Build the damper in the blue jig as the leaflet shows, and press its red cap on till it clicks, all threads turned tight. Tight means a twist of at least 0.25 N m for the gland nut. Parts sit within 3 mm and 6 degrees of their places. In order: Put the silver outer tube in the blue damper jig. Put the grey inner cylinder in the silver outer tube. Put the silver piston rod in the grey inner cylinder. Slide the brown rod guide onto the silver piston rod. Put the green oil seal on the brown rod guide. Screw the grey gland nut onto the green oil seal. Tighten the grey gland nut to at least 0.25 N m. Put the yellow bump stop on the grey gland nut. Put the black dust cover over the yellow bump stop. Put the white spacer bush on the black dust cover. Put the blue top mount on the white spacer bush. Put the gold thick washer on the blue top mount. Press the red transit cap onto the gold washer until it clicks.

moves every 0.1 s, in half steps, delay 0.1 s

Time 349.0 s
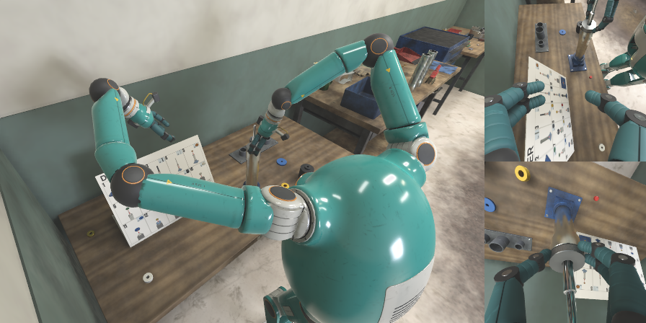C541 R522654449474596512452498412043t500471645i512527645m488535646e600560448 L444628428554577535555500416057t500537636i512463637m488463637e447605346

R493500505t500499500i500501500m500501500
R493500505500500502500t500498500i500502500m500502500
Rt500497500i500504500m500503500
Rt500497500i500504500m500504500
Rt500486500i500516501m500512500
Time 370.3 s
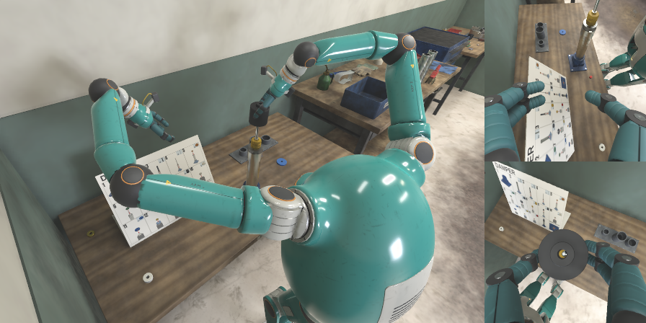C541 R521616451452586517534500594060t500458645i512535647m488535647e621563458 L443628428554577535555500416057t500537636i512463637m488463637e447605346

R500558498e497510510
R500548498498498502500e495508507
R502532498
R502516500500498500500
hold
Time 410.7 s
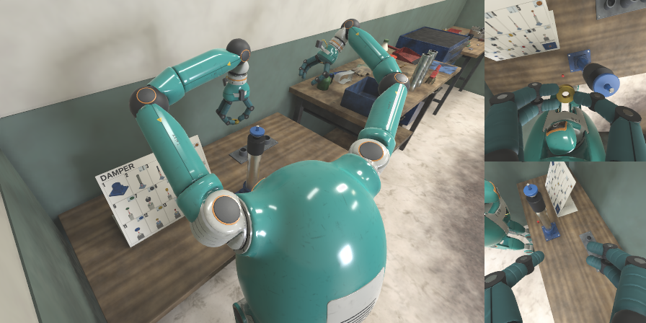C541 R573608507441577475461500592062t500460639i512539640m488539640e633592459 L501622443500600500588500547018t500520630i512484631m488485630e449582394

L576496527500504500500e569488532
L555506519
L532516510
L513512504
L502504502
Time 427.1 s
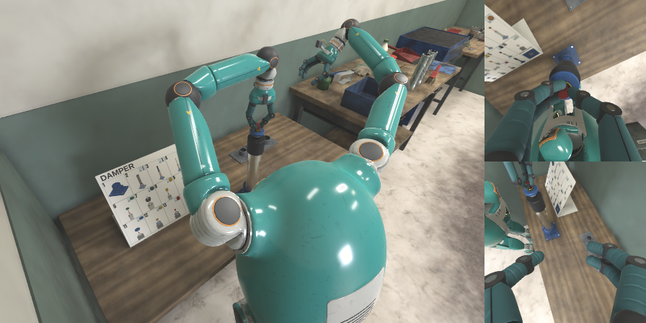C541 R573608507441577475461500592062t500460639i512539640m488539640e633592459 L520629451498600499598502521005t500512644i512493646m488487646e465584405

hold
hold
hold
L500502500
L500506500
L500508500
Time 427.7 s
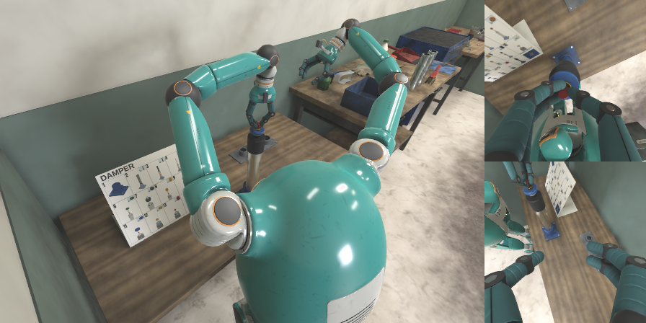C541 R573608507441577475461500592062t500460639i512539640m488539640e633592459 L520628451498600500598502521005t500512644i512493646m488487646e466583404

L500508498m500517492
L500500498
L500500500
hold
hold
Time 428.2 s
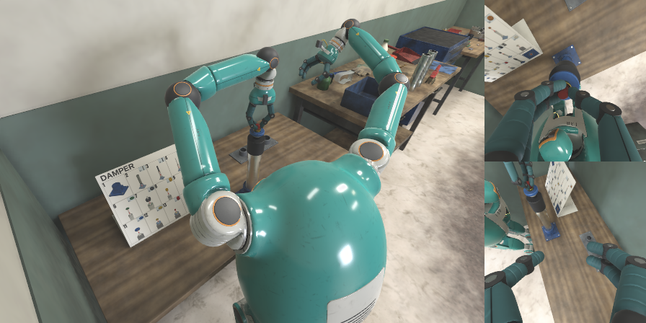C541 R573608507441577475461500592062t500460639i512539640m488539640e633592459 L520630451498600500598502521005t500512645i512493646m488487646e465584404

L500504500t500488495i500507497m500513495
Lt500496498i500502499m500504498
Lt500501500i500499500m500499500
Lt500502500i500498500m500498500
Lt500503500i500496500m500497500
Lt500504500i500495500m500496500
Lt500513500i500482500m500487500
Lt500516500i500474500m500479500
Li500473500m500485500
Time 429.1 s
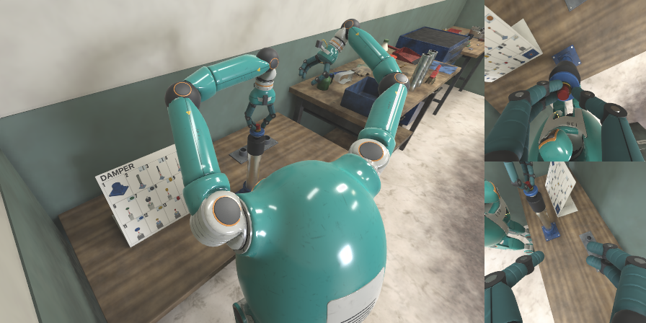C541 R573608507441577475461500592062t500460639i512539640m488539640e633592459 L520630451498600499598502521030t500524645i512479646m488475646e465584405

Lt500507500i500488500m500494500
Li500499501
Lm500502501
hold
Li500502500
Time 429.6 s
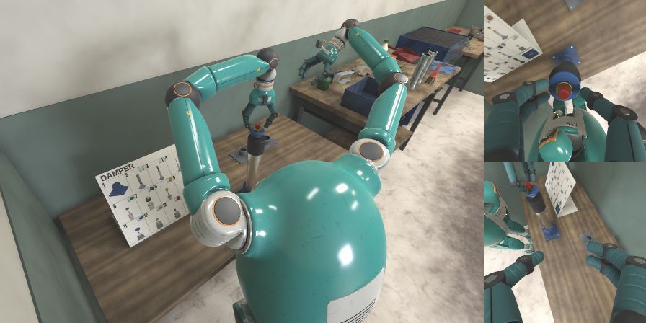C541 R573608507441577475461500592062t500460639i512539640m488539640e633592459 L520630451498600499598502521046t500531645i512468647m488469647e465584405

L500496500m500501500
L500480500
L499462494
L488460471
L477466444
L468474421
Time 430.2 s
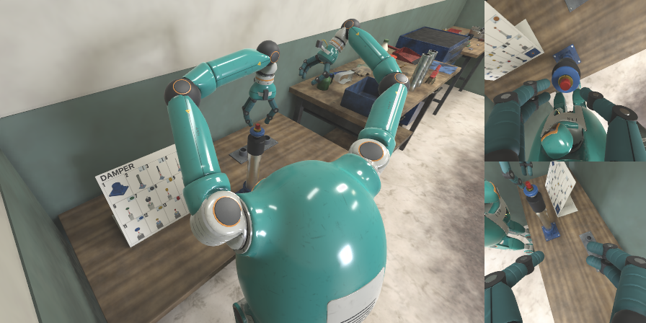C541 R573608507441577475461500592062t500460639i512539640m488539640e633592459 L519623447498600500598502521045t500531645i512469646m488469647e462580401

L462484410
L465490414
L470492425
L476492441
L483494460
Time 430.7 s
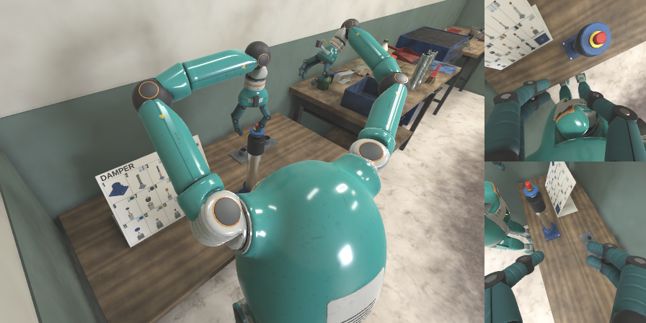C541 R573608507441577475461500592062t500460639i512539640m488539640e633592459 L510619426498600500598502520045t500531645i512469646m488469647e449578391

L492498481e490492485
L497500494
hold
hold
hold
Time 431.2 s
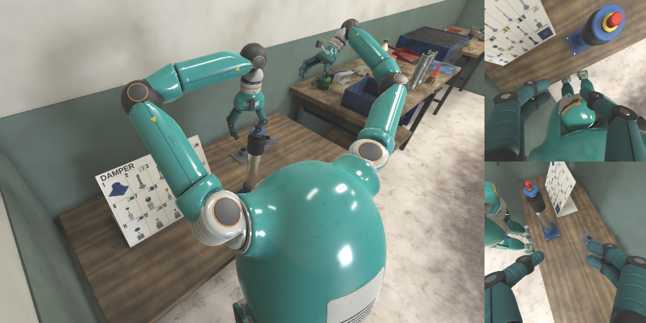C541 R573608507441577475461500592062t500460639i512539640m488539640e633593459 L508618421498600500598502521045t500531645i512469646m488469647e445576387

hold
hold
hold
hold
hold
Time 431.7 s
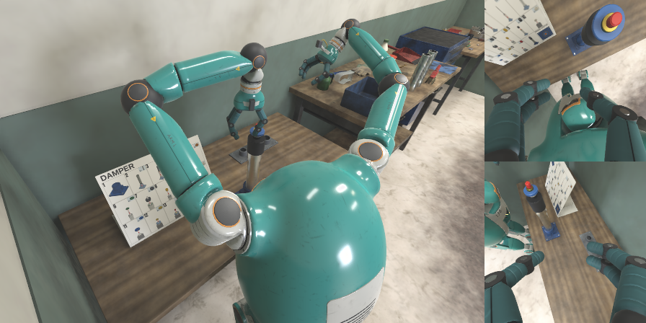C541 R573608507441577475461500592062t500460639i512539640m488539640e633593459 L508618421498600500598502521045t500531645i512469646m488469647e446576387

hold
hold
hold
hold
hold
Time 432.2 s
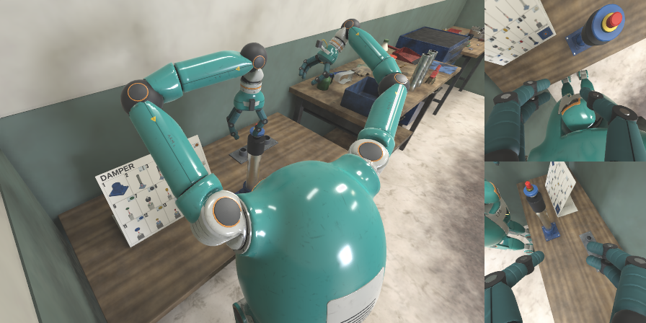C541 R573608507441577475461500592062t500460639i512539640m488539640e633593459 L508618421498600500598502521045t500531645i512469646m488469647e446576387

done
